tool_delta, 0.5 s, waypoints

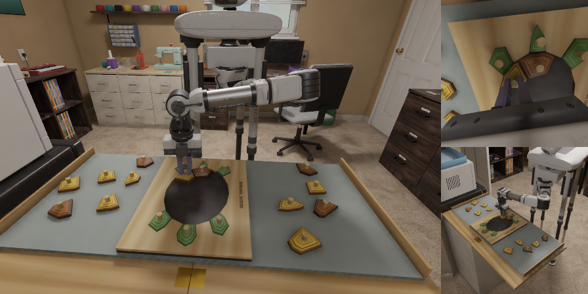R -109 401 571, 1 100 0, 100 -1 7, 15. Base. Camera 449, 0 48 88, 100 -1 0

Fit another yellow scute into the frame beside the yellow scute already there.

R500500489500500500514 B500500500
